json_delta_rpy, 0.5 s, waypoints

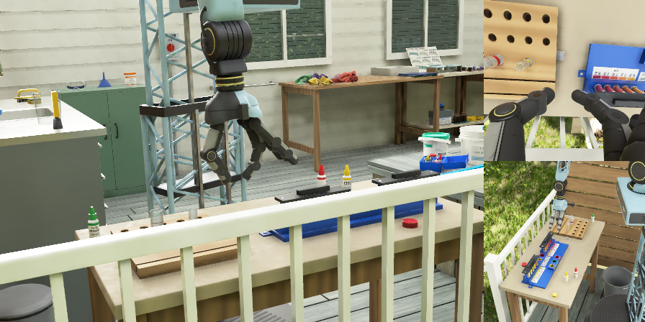R 495 -353 154, 1 4 -100, 30 95 4, 27, tips 0 -28 175, 30 124 157, 0 22 177, -30 124 158. Camera 1372 -1140 432, -72 66 -21, 68 73 -5

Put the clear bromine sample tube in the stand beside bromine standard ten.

{"arm": {"position": {"x": -44.6, "y": -68.9, "z": -20.6}, "rotation": {"roll": 1.2, "pitch": -0.6, "yaw": 0.6}, "grip": 0.19, "thumb": {"thumb_x": 0.0, "thumb_y": 2.0, "thumb_z": 0.0}, "index": {"index_x": 0.0, "index_y": 0.5, "index_z": -0.3}, "middle": {"middle_x": 0.0, "middle_y": 2.3, "middle_z": 1.6}, "ring": {"ring_x": 0.0, "ring_y": 0.6, "ring_z": -1.5}}}
